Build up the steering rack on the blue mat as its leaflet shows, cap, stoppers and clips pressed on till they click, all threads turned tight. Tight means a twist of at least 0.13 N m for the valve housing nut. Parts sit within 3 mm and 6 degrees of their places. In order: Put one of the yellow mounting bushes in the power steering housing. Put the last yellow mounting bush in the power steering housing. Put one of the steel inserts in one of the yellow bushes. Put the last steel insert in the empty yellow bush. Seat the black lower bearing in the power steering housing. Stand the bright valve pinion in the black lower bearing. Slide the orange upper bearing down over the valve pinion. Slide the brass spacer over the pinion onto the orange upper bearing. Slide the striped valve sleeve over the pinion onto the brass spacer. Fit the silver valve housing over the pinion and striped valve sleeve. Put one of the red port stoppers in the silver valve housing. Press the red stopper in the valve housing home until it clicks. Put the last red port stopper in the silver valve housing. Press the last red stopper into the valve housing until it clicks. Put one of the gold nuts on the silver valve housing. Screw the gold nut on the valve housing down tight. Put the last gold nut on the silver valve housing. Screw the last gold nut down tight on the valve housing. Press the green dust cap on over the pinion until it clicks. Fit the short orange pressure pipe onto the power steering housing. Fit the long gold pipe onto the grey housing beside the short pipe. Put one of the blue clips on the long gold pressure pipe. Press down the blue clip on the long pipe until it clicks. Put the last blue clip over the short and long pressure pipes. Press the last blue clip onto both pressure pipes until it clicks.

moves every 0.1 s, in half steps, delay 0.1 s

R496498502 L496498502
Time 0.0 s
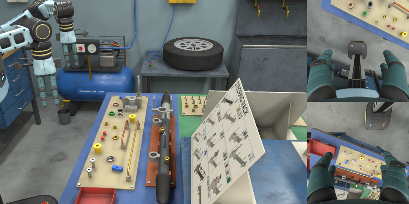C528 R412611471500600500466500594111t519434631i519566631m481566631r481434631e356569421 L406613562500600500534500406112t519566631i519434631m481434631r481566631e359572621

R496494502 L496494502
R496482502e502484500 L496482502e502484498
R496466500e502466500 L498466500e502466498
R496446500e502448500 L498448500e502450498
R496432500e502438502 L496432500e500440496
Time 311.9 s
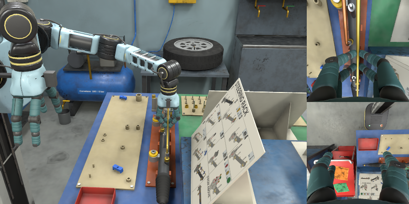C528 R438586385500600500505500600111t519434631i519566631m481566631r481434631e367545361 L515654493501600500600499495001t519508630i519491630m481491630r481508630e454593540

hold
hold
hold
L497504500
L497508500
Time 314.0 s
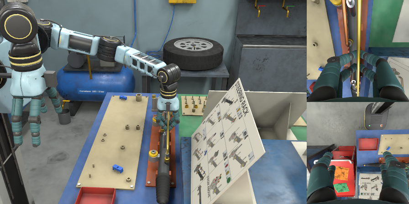C528 R439586385500600500505500600111t519434631i519566631m481566631r481434631e367545361 L515658493501600500600499495000t519505629i519496628m481494629r481506629e454594540

Lt500499500i500501500m500502499r500498499
Lt500504501i500495502m500497502r500504502
hold
hold
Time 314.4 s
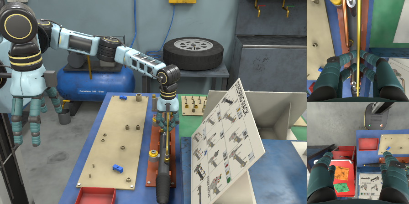C528 R438586385500600500505500600111t519434631i519566631m481566631r481434631e367545361 L515659493501600500600499495000t519508631i519493630m481492630r481508630e454595540

hold
hold
Lt500505500i500494500m500495500r500505500
hold
hold
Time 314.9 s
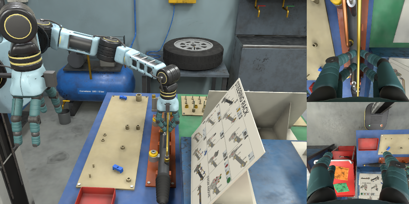C528 R438586385500600500505500600111t519434631i519566631m481566631r481434631e367545361 L515659493501600500600499495005t519511631i519490631m481490631r481510631e454595540

Li500498500
hold
Lm500499500
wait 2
L497496503t500506500i500493500m500493500r500507500
L497492503
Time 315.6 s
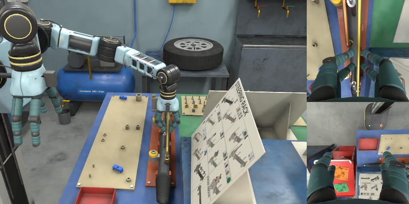C528 R438586385500600500505500600111t519434631i519566631m481566631r481434631e367545361 L515659493501600500600499495014t519515631i519485631m481485631r481515631e454595540

L497470503
L496446502
L494430501500502500500t500501500i500499500r500501500
L488430498500508500500
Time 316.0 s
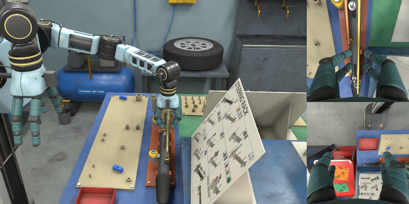C528 R439586385500600500505500600111t519434631i519566631m481566631r481434631e367545361 L515655493501600500600499495026t519521631i519479631m481479631r481521631e454593541

L470452486500526500500
L446480472500548500500
L423508459500570500500
L406526450500586503500
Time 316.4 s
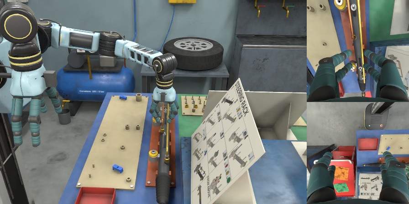C528 R438586385500600500505500600111t519434631i519566631m481566631r481434631e367545361 L510647490501600500598499480026t519521631i519479631m481479631r481521631e454590544

L399538447500594503500
L395546446500598503500
L396550447499598502500
L398554449499598502500
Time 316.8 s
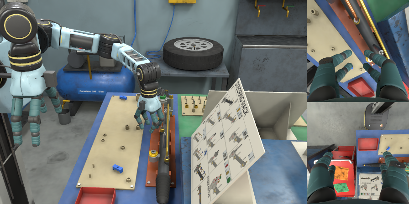C528 R438586385500600500505500600111t519434631i519566631m481566631r481434631e367545361 L497652483501600500580499441026t519521631i519479631m481479631r481521631e454593546

L401556451499598502500
L402556452499596502500
L404560454502596501500
L408560455500594500500
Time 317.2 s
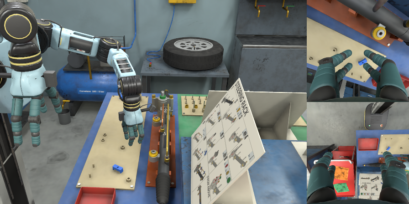C528 R438586385500600500505500600111t519434631i519566631m481566631r481434631e367545361 L480661474500600500533500406026t519521631i519479631m481479631r481521631e453597545

L413564455500594500500
L419566458499588502500
L432562466499574502500
L449554474499554502500
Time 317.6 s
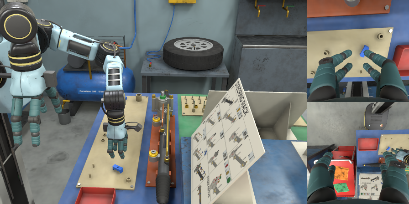C528 R438586385500600500505500600111t519434631i519566631m481566631r481434631e367545361 L467672466500600500484500401026t519521631i519479631m481479631r481521631e452601541

L470536486500532500500
L484520495500516500500
hold
hold
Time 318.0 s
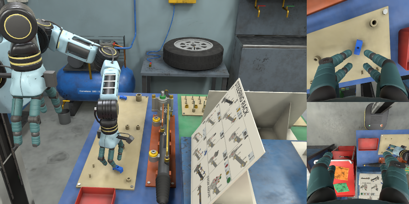C528 R438586385500600500505500600111t519434631i519566631m481566631r481434631e367545361 L462678464500600500466500406026t519521631i519479631m481479631r481521631e451604537

hold
hold
L503514505498522499500
L507528508498542499500
L507536508498542499500
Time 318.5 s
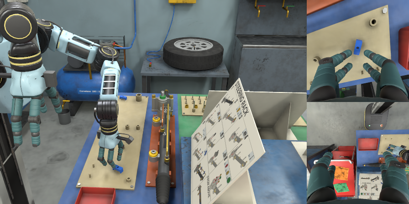C528 R438586385500600500505500600111t519434631i519566631m481566631r481434631e367545361 L462678464500600500464500407026t519521631i519479631m481479631r481521631e451604537

L503532505
L500522503
hold
hold
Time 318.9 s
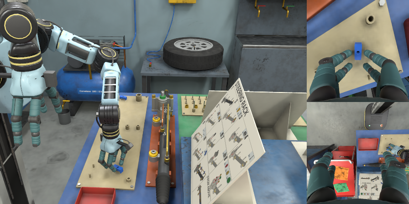C528 R438586385500600500505500600111t519434631i519566631m481566631r481434631e367545361 L463683464500600500448500415026t519521631i519479631m481479631r481521631e450605537

hold
hold
L499500502t500494500i500505500m500506500r500494500
L499502502t500497500i500502500m500503500r500498500
Lt500495498i500508497m500509497r500491497
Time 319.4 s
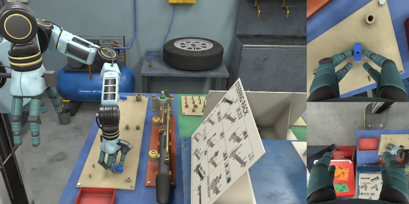C528 R438586385500600500505500600111t519434631i519566631m481566631r481434631e367545361 L463684464500600500447500415025t519520631i519479631m481480631r481520631e450606537

Lt500495500i500505500m500506500r500495500
Lt500496500
Lr500498501
Lt500500501i500500501r500500501
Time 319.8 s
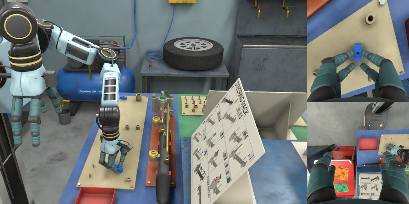C528 R438586385500600500505500600111t519434631i519566631m481566631r481434631e367545361 L463684464500600500447500415014t519515631i519485630m481487631r481514631e450606536

L499500504t500495498i500508497m500507497r500493497
Lt500490496i500515494m500514494r500486494
Lt500488494i500519491m500517491r500483491
L497498503t500489495m500512493
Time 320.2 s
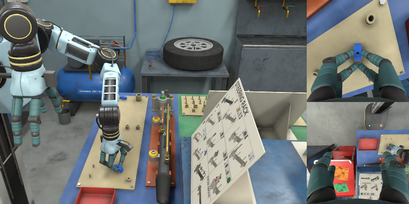C528 R438586385500600500505500600111t519434631i519566631m481566631r481434631e367545361 L463684464500600500447500415012t519513631i519486631m481493629r481508629e450606537

L499492502t500488495i500519491m500512494r500488494
L503472503
L509448505500496500500
L528420510500490500500
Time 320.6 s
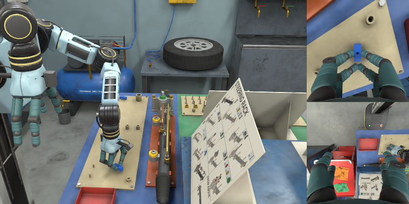C528 R438586385500600500505500600111t519434631i519566631m481566631r481434631e367545361 L463682464500600500447500415011t519513630i519486630m481495628r481506628e450605537

L547402518500482500500
L566394523500476500500
L581394527500472500500
L591400530502468501500
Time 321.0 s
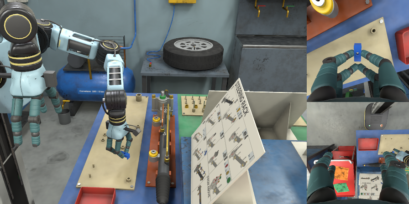C528 R438586385500600500505500600111t519434631i519566631m481566631r481434631e367545361 L471668467501600499456500410011t519513630i519486630m481495628r481506628e452599540

L597406529500466500500
L603414531500464500500
L607422532500464500500
L611436535500462500500
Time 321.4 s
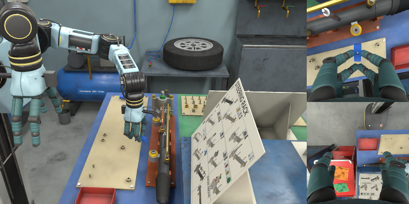C528 R438586385500600500505500600111t519434631i519566631m481566631r481434631e367545361 L487654471500600500473500404011t519513630i519486630m481495628r481506628e454592541

L609452534500464500500
L590480529501470498500
L565502521500478497500
L536512513500486497500
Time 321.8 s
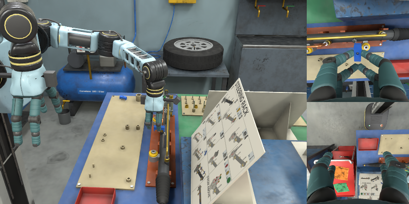C528 R438586385500600500505500600111t519434631i519566631m481566631r481434631e367545361 L502647475499600500489500401011t519513630i519486630m481495628r481506628e455587536

hold
L503506505
L499502504
hold
